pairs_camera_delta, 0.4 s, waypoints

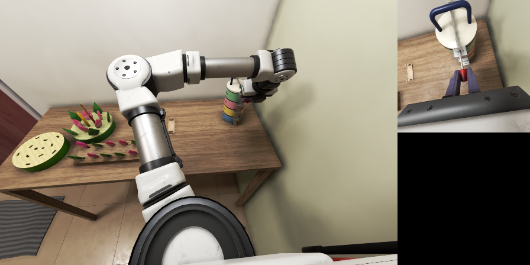R 197 -135 597, -5 15 99, 100 -7 7, 16. Camera 1351, 0 -64 -77

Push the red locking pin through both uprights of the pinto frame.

position x=-1 y=-6 z=+6 rotation rx=-0.4 ry=+0.0 rz=-0.1 grip=-16
